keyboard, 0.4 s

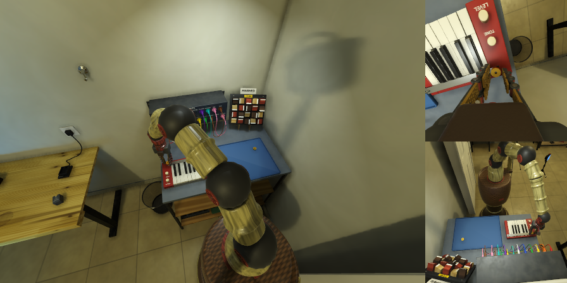R -296 888 573, 0 100 0, -100 0 1, 30. Base. Camera 960, 0 77 64, 100 0 0

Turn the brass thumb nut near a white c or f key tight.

> d1 q18 x8
